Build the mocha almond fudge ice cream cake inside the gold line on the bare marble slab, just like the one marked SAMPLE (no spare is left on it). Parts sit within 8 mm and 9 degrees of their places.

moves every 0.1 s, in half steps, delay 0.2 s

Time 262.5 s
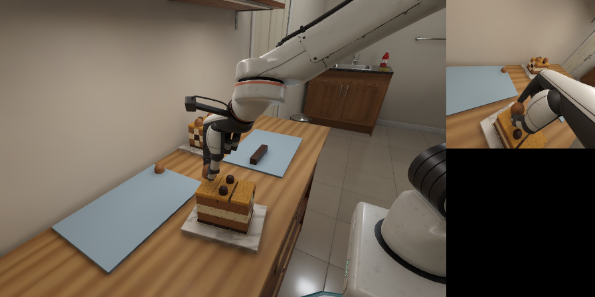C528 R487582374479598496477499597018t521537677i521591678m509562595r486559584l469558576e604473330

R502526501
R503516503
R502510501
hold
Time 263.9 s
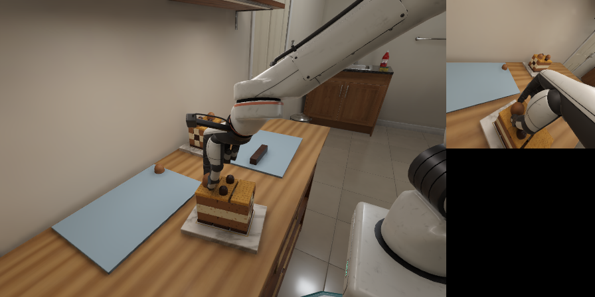C528 R487589374479598496477499597022t521535677i521593678m509562595r486559584l469558576e600473331

R502480501t500494500l501497504
R499468504m500500503l501498504
R494456508m500500503r500500503l501498504
R482452522500500497500m500500507r500500503
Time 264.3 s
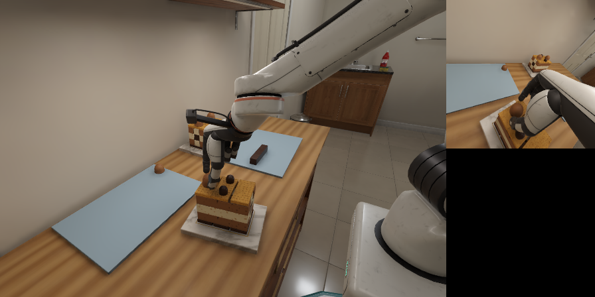C528 R487585375479598497477498597033t521529677i521603678m509562598r486559587l470555579e602473330

R467458537501500496500m500500507r500500503l500500503
R448468556502500494500m500499504r500500503l501500502
R437480570502500494500m500500502l501500502
R432496576501500493500r500499502l501500502
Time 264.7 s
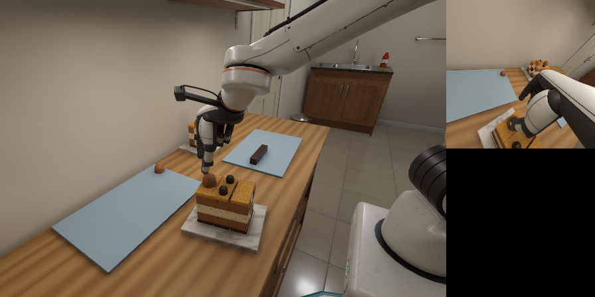C528 R480576382482598497477499597033t521528677i522604678m509562604r486559591l469555583e597474332

R433514575502500494500
R436532571504500495500r500499501
R438546568504502495500r500499501
R438552568504502495500
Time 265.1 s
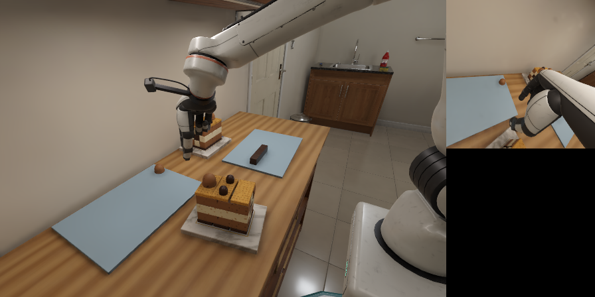C528 R465579399488599497477500597033t521528677i522604678m509561605r486558593l470555585e578478339

R438556568504500495500
R440554567505500497500
R438554568505500497500
R438554568503500497500
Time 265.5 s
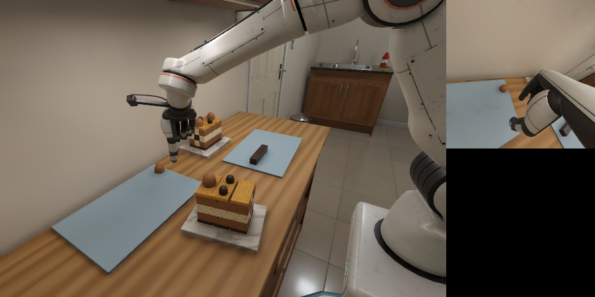C528 R452591414494600498477500597033t521528677i522604678m509562605r486557594l470555585e559490349

R438554568503500497500
R442552564505500497500
R450546554
R465530539503500500500
